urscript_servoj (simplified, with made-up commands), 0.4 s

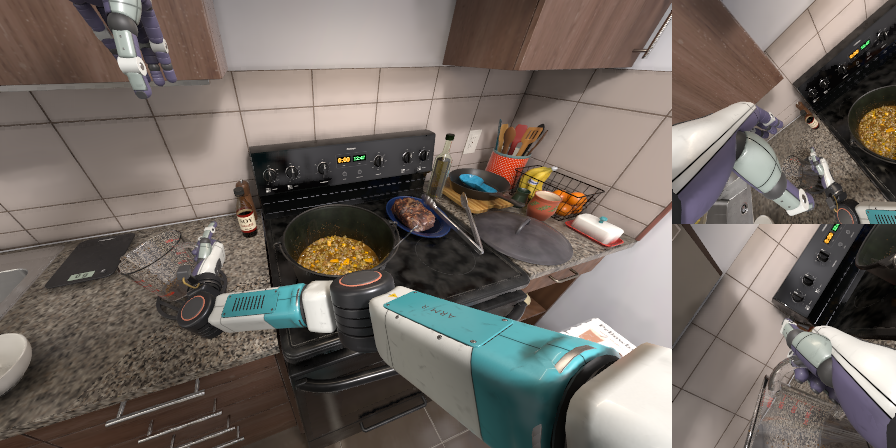R joints 57 -5 -91 58 138 63 25, 655 186 1090, 72 68 11, 69 -72 -5, 0, tips 54 100 78, 20 31 64, 5 27 57, -11 25 49, -26 28 53. L joints 102 26 -53 95 67 -115 56, 516 83 1445, 0 0 -100, -100 0 0, 93, tips 15 10 122, 21 -103 119, 4 -105 123, -13 -106 119, -28 -102 98. Torso joints 551. Camera 114 -26 1476, 76 -25 -60, -31 -95 0
right: servoj([0.9879, -0.0862, -1.5880, 1.0137, 2.4009, 1.1066, 0.4441])
right: rq_move(255)
right: set_thumb([0.054, 0.100, 0.078])
right: set_index([0.020, 0.031, 0.064])
right: set_middle([0.005, 0.027, 0.057])
right: set_ring([-0.011, 0.025, 0.049])
right: set_little([-0.026, 0.028, 0.053])
left: servoj([1.7755, 0.4539, -0.9288, 1.6544, 1.1648, -2.0019, 0.9806])
left: rq_move(0)
left: set_thumb([0.015, 0.010, 0.122])
left: set_index([0.021, -0.103, 0.119])
left: set_middle([0.004, -0.105, 0.123])
left: set_ring([-0.013, -0.106, 0.119])
left: set_little([-0.028, -0.102, 0.098])
set_torso([0.551])

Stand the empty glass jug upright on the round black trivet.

right: servoj([0.9857, -0.1161, -1.5829, 0.9199, 2.3780, 1.0575, 0.5003])
right: set_thumb([0.055, 0.099, 0.078])
right: set_index([0.022, 0.033, 0.059])
right: set_middle([0.005, 0.030, 0.054])
right: set_ring([-0.011, 0.027, 0.048])
right: set_little([-0.027, 0.028, 0.051])
left: servoj([1.7755, 0.4533, -0.9277, 1.6587, 1.1662, -2.0040, 0.9839])
